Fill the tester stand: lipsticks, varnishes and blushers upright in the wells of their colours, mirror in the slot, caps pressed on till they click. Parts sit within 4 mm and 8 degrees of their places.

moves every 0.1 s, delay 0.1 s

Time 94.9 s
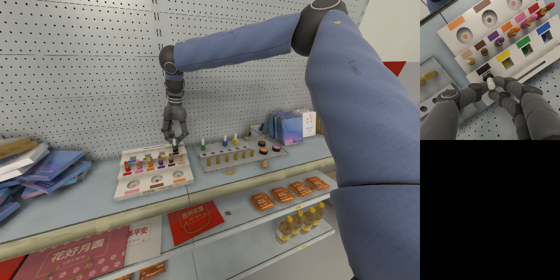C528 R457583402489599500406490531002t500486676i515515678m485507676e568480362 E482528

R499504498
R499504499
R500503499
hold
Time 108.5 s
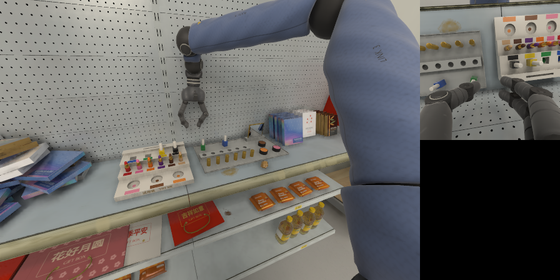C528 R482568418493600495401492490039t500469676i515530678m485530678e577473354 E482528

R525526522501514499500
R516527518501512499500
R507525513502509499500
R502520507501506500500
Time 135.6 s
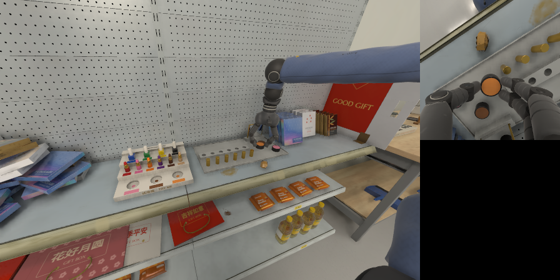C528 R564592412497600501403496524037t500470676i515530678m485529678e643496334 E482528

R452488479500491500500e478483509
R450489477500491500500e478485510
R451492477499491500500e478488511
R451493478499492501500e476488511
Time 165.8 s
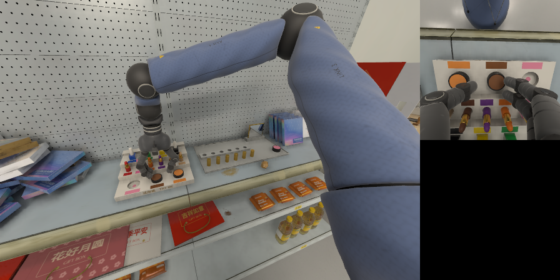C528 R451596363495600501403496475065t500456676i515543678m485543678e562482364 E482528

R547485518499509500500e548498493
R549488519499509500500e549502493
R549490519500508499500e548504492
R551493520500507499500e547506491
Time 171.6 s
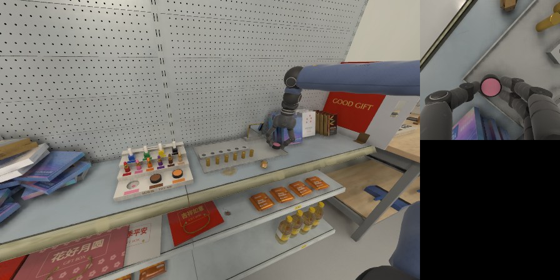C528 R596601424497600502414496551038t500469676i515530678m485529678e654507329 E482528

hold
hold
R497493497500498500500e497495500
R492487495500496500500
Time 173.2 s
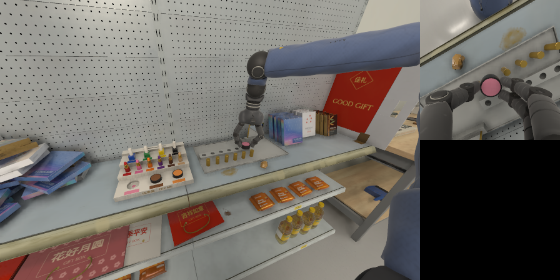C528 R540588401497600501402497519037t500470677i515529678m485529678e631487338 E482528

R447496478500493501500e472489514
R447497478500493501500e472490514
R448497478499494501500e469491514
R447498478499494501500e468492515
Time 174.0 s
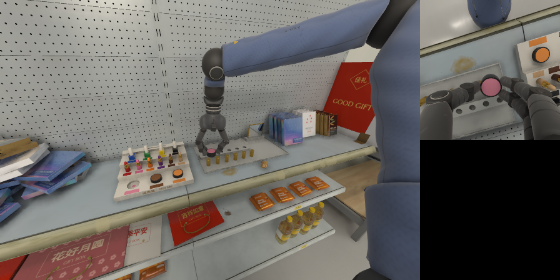C528 R496587383497600501400497500037t500470677i515529678m485529678e600475349 E482528

R447500478499493501500e461495512
R447500479500493501500e460496511
R447501478500493501500e458497511
R448501478500493501500e457498510
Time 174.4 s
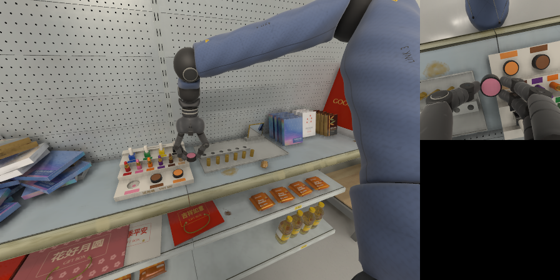C528 R474588375497600500401497490037t500470677i515529678m485529678e581472353 E482528

R448501478500493501500e456499509
R447502478500493501500e455500507
R448504479500493501500t500509497m500494498e454501506
R448504479500493501500t500510497m500493498e454502505
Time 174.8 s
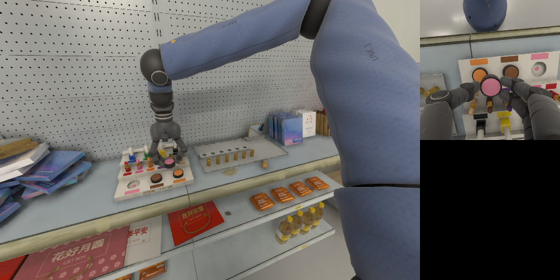C528 R452589366497600500402497480037t500470677i515529678m485529678e560471355 E482528

R449505479500492501500e454503503
R451507479500492501500e454505502
R455509481500492501500e458506502
R461510484500492501500e463507502
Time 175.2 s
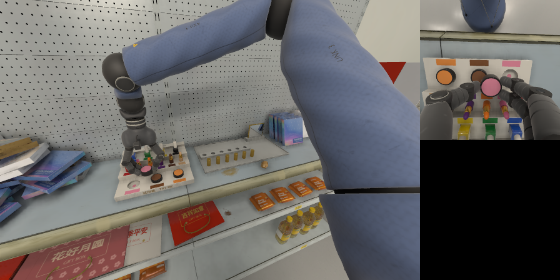C528 R432593357497600499405497468037t500470676i515529678m485529678e540471355 E482528

R472513487500492501500e472509503
R481514491500493501500e481510503
R491512495500496501500
R497508497t500506498i500494499m500496499
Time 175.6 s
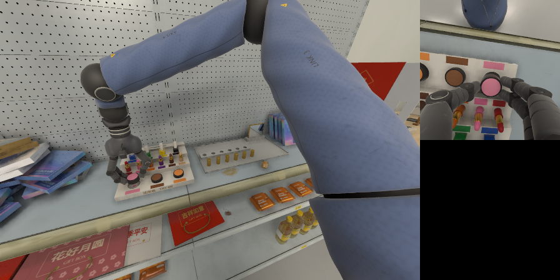C528 R423598354497600498409497459037t500470676i515529678m485529678e530474356 E482528

R500503499
hold
Rt500507498
hold
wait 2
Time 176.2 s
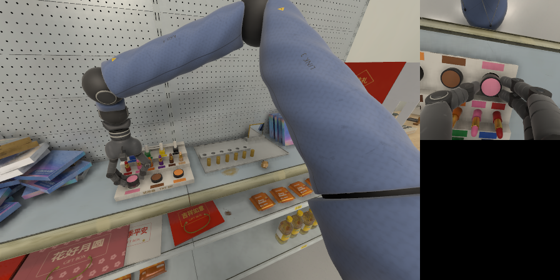C528 R423599354497600498409496459037t500469676i515530678m485529678e530475356 E482528

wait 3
R499501498
R499503498
R499504499
R499503499
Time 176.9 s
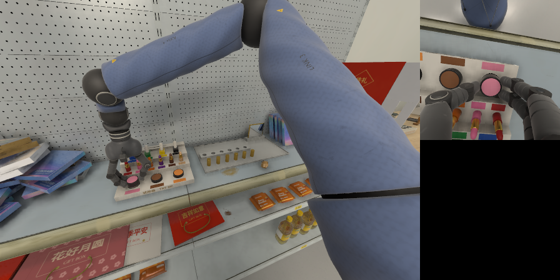C528 R423601354497600498409496459037t500469676i515530678m485529678e530476357 E482528

R499502499
R499502498
R500502498
R500502499
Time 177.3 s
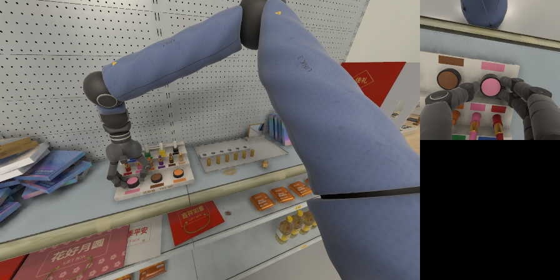C528 R423602353497600498409496459037t500469676i515530678m485529678e530476357 E482528

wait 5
R499500498
hold
hold
R500499499t500504499i500497499m500498499
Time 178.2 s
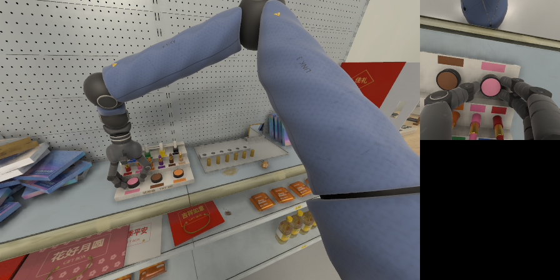C528 R423603354497600499409496459037t500469676i515530678m485529678e529477357 E482528

R500498499t500499500i500499500m500499500
Rt500498500i500502500m500501500
R499497498t500497500i500503500m500503500
R499495498t500497500i500504500m500504500
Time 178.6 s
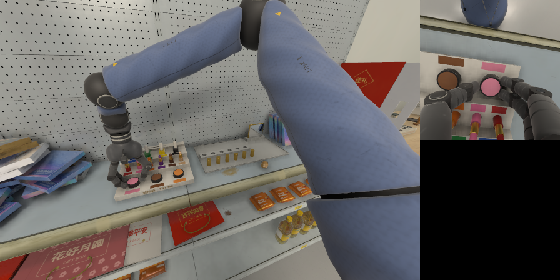C528 R423602354497600498409496459041t500467676i515531678m485530678e530477357 E482528

R499492499t500493500i500508500m500508500
R500489499t500485500i500515500m500515500
R500486499t500487500
R499485499e501492495
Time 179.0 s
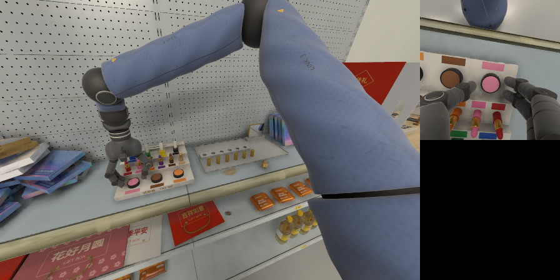C528 R423598354496600498409496459066t500455677i515544679m485543678e531475356 E482528

R499485498
R499489498
R499492499
hold
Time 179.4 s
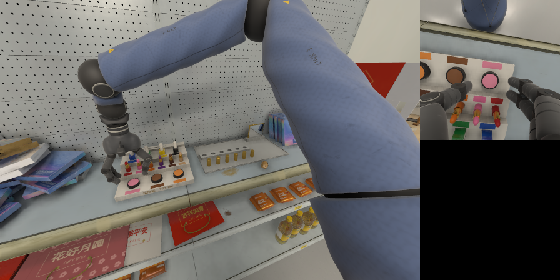C528 R423594354496600498409496459072t500452676i515547678m485546678e532472355 E482528

hold
hold
R501493500t500492500i500508500m500509500
R504486502501500500500t500483500i500516500m500517500
R515479509502501500500t500477500i500524500m500524500
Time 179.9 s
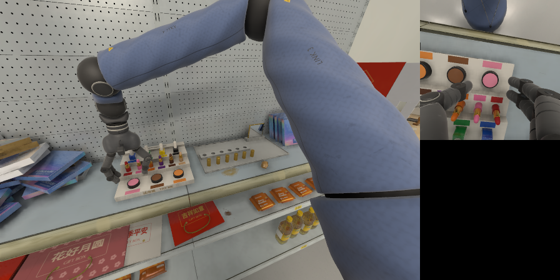C528 R423592354496600499409496459079t500449677i515550679m485550678e533471353 E482528

R526477516502502500500t500479500i500523499m500523500e527488494
R535478523502502500500t500484500e536489494
R540481527502502500500t500490500e539492495
R542485529502502500500i500503500e540495497
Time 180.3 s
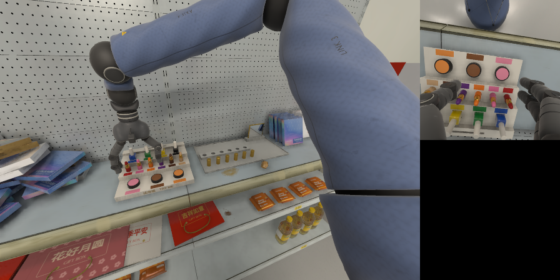C528 R435583362496600501408497461128t500424677i515575678m485575678e548466351 E482528

R543486530502502500500e539496497
R543488529502502499500t500501500e537498497
R543489528502501499500e536499496
R543491529502501499500e536500496
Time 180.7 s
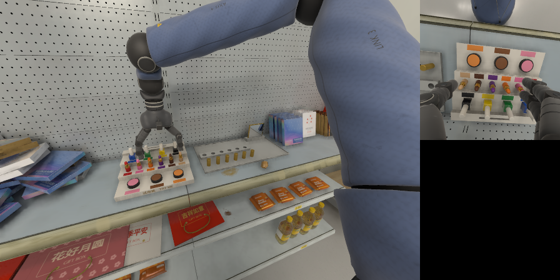C528 R454578376495600504407497464132t500421677i515577678m485576678e565465349 E482528

R544492530502502499500e536501495
R545493530502502499500e535503495
R545493530502501500500e534504495
R543493530502501500500e532504495
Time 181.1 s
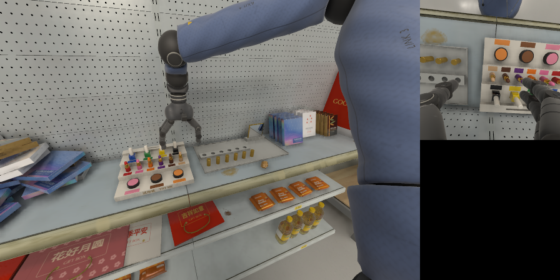C528 R473575389495600506406497466132t500422677i515577678m485576678e581465347 E482528

R544494530503502499500e530505495
R544495529e528506495
R543494529502502499500e527506495
R543494530502502500500e526506495
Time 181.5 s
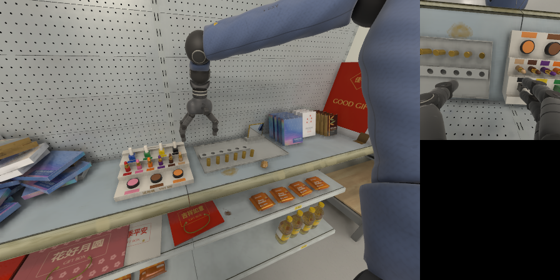C528 R492573402495600508406498467132t500422677i515577678m485576678e594467344 E482528

R544496530e525507495
R545496531503501499500e524508496
R545496530503502499500e522508496
R543496530e520507496
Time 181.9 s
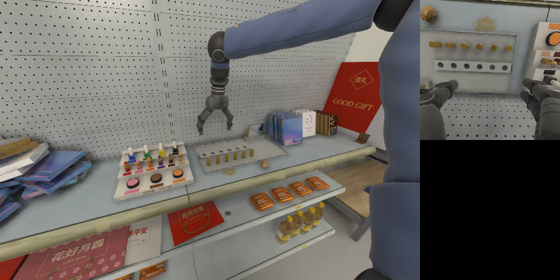C528 R511572416495599511405498469132t500422677i515577678m485576678e605470342 E482528

R544496530502502499500e519508497
R544496530503502499500e522516502
R544497530e524523506
R545498530502501500500e520520504
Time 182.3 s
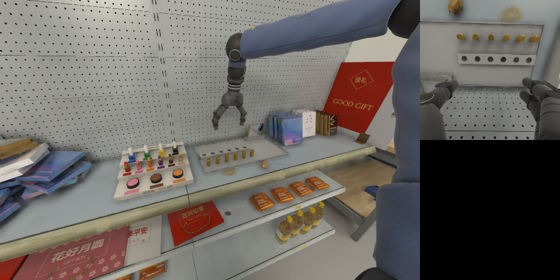C528 R530571430495599513404499471132t500422677i515577678m485576678e615476342 E482528

R544498530502502500500e515513501
R544497530503502499500e512509500
R543498530503502499500e509509501
R542499529503502499500e508510502
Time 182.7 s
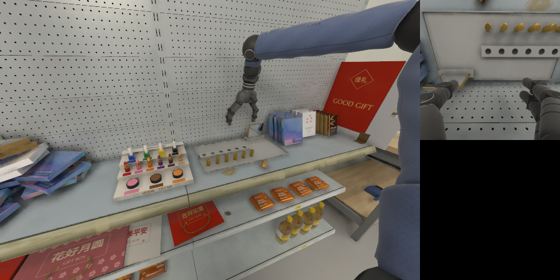C528 R549571443495599515404499473132t500422677i515577678m485576678e620480341 E482528

R543499529503502499500e508510503
R540499527503502500500e506509504
R534500524503502500500e508515506
R526501518503502499500e510520508
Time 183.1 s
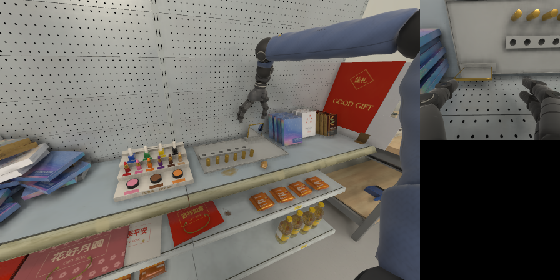C528 R567572455494598518403499476132t500422677i515577678m485576678e623484342 E482528

R519503513503502499500e509518507
R509505506
R502505500
R499502498
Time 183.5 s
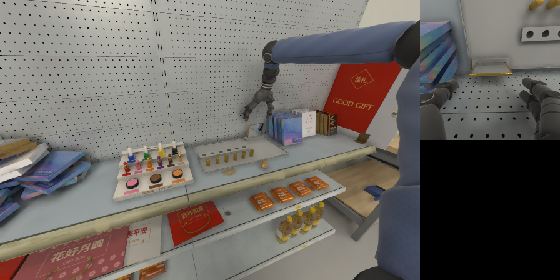C528 R574574460495598521403500478132t500422677i515577678m485576678e626489343 E482528

hold
hold
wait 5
R499497498
hold
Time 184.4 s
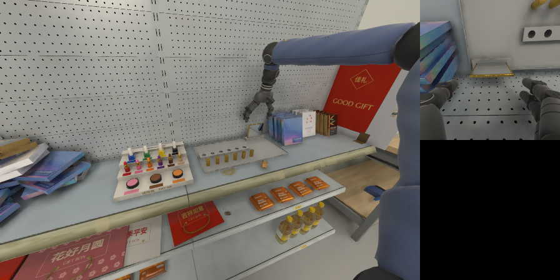C528 R574575460496598521403501478132t500422677i515577678m485576678e627489343 E482528

hold
R499498499
R499500499t500504500i500496500m500496500
R499506499t500505500i500495500
R500513498500501501500i500495500m500496500
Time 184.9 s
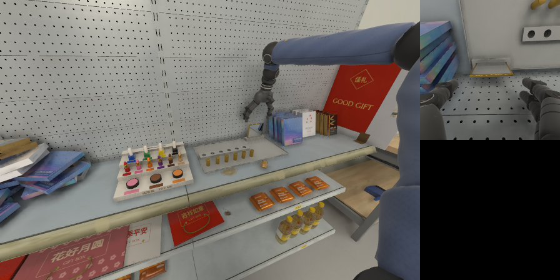C528 R574575460496598521403501478128t500424677i515575678m485574678e627490344 E482528

R500517498t500503500i500496500m500497500
R500516499
R499513499t500500501m500498500
R499510498t500506501i500493501m500493501
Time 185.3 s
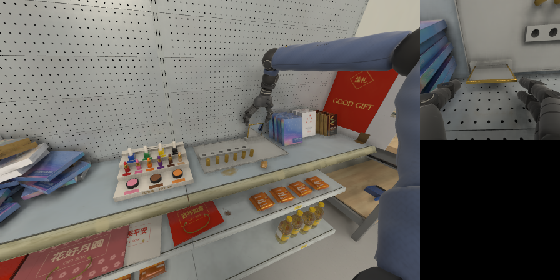C528 R574582461495598521402500478120t500428677i515571678m485571678e629494345 E482528

R499505498t500501500i500498500m500498500e504513506
R499501498t500507501i500494501m500494501e504514506
R500500499t500498499i500503500m500503500
hold
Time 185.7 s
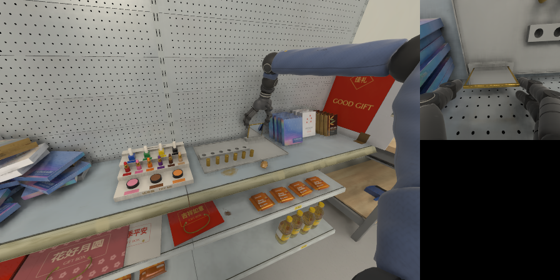C528 R574585460495598521402500478112t500432678i515567679m485566679e631497346 E482528

Rm500504499
hold
Rt500509500i500493500
Rt500516502i500487501
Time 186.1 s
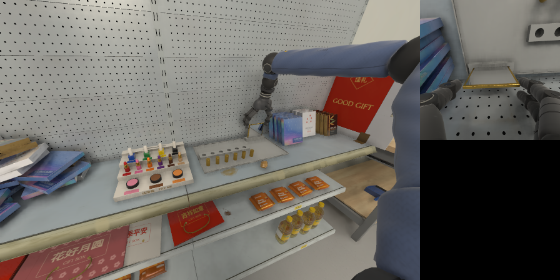C528 R574585460495598521402500478118t500429677i515569679m485570678e631497346 E482528

Rt500516502i500487501
Rt500516501i500487501
Rt500516501
hold
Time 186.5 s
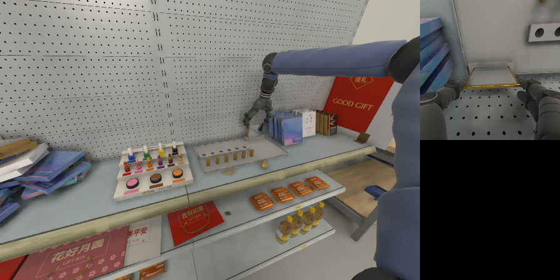C528 R574585460495598521402500478106t500439678i515566679m485570678e630497346 E482528

Rt500513500
Ri500484501
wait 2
R499496498
R499494498500499500500
R499489498
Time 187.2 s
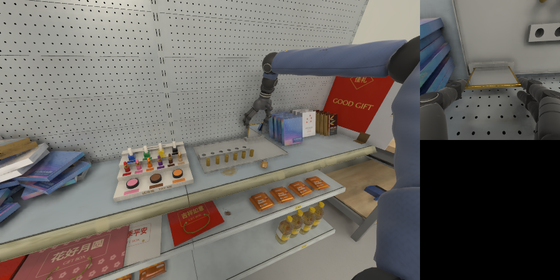C528 R574585460495598521402500478105t500441679i515567679m485570678e630497346 E482528

R499485498
R499483498
R499484499
R499488499
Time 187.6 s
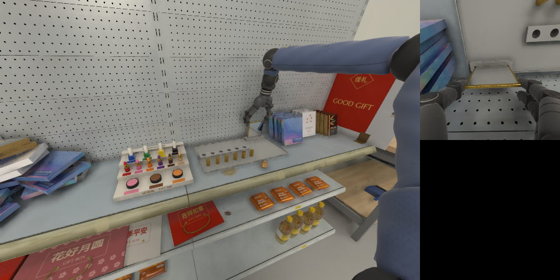C528 R574580460495598521402500478105t500441679i515567679m485570678e629495345 E482528

R499492499
hold
hold
hold
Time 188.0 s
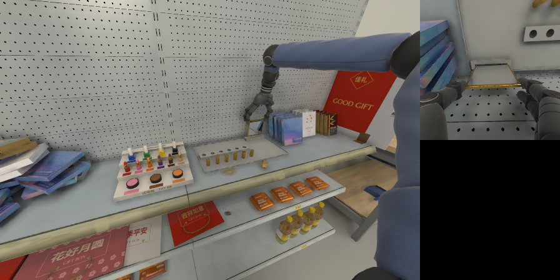C528 R574577460495598521403500478105t500441679i515567679m485570678e629494345 E482528

R498493495
R494487491
R482482484
R468480479e493490498
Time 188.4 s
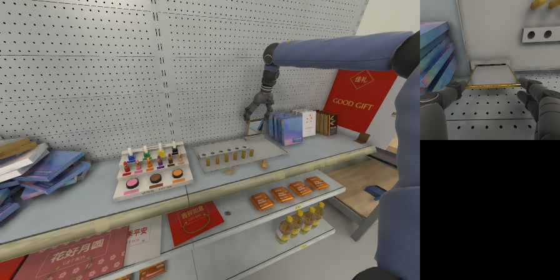C529 R572574458495598521403500478105t500441679i515567679m485570678e629492343 E482528

R457482476e488487500
R451484475e485488503
R449488475e483490506
R449491477e482492507
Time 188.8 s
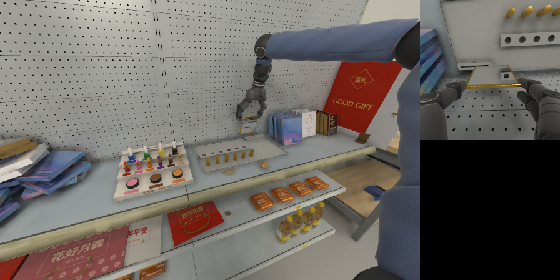C528 R554568449496598522402500478105t500441679i515567679m485570678e624486344 E482528

R448492477e479492508
R447492477e478491508
R447492477e476491509
R447493478e474489508
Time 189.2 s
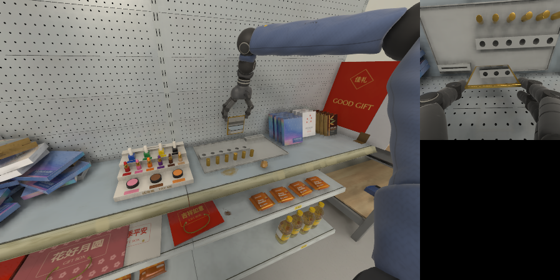C528 R532565439496598521402500478105t500441679i515567679m485570678e614481346 E482528

R447494479e468481502
R446494478e466480501
R447494478500501501500e468487505
R447496479e468492509
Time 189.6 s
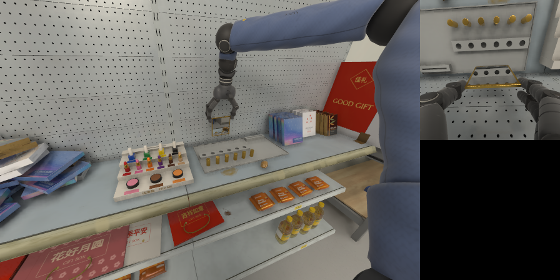C528 R510563431496598521402501478105t500441679i515567679m485570678e600473347 E482528

R447497480e466494510
R447497480e465495509
R446496479e463496508
R446497480e461496508
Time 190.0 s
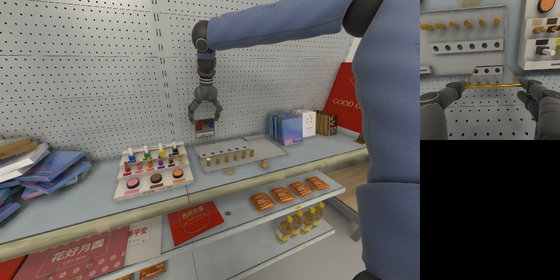C528 R488563422496598521402500479105t500441679i515567679m485570678e584469350 E482528

R447497481e460497508
R446498481e459498507
R446498481e457499506
R446499482e456500505
